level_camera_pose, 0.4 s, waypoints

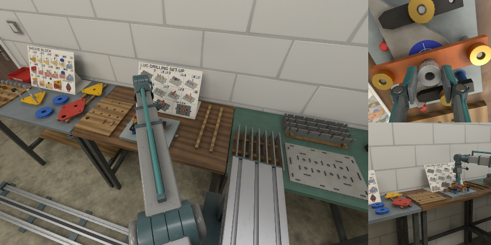R -202 669 686, -2 100 -2, -51 -3 -86, 32. Base. Camera 786, 0 72 70, 100 0 0
R450667421498600498449497414032 B500500500

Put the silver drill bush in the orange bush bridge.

R450670421498600498449497414023
